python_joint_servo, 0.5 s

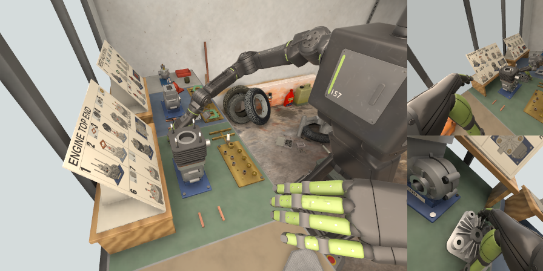R joints 34 62 -53 90 51 -41 26, 513 -374 11, 0 1 -100, 100 9 0, 96, tips 15 -25 116, 21 119 117, 4 119 118, -13 119 114, -28 116 93. L joints 81 87 -64 123 112 -47 15, 411 230 359, 4 -51 -86, -88 38 -27, 96, tips 8 29 114, 22 -117 119, 4 -118 124, -14 -119 117, -38 -123 85. Torso joints 459. Base. Camera 610 320 623, -20 -73 -65, -95 30 -4
right.servo_j([0.594, 1.076, -0.924, 1.562, 0.887, -0.715, 0.459])
right.gripper.move(0.096)
right.move_thumb(0.015, -0.025, 0.116)
right.move_index(0.021, 0.119, 0.117)
right.move_middle(0.004, 0.119, 0.118)
right.move_ring(-0.013, 0.119, 0.114)
right.move_little(-0.028, 0.116, 0.093)
left.servo_j([1.410, 1.513, -1.124, 2.141, 1.952, -0.822, 0.268])
left.gripper.move(0.096)
left.move_thumb(0.008, 0.029, 0.114)
left.move_index(0.022, -0.117, 0.119)
left.move_middle(0.004, -0.118, 0.124)
left.move_ring(-0.014, -0.119, 0.117)
left.move_little(-0.038, -0.123, 0.085)
torso.move(0.459)
base.move(0.000, 0.000, 0.000)

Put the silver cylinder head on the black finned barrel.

right.servo_j([0.587, 1.067, -0.927, 1.547, 0.880, -0.702, 0.456])
right.move_thumb(0.015, -0.025, 0.115)
right.move_index(0.021, 0.119, 0.116)
right.move_ring(-0.013, 0.120, 0.113)
left.servo_j([1.410, 1.512, -1.124, 2.140, 1.951, -0.822, 0.268])
left.move_thumb(0.008, 0.030, 0.114)
left.move_ring(-0.014, -0.120, 0.117)
left.move_little(-0.037, -0.124, 0.085)
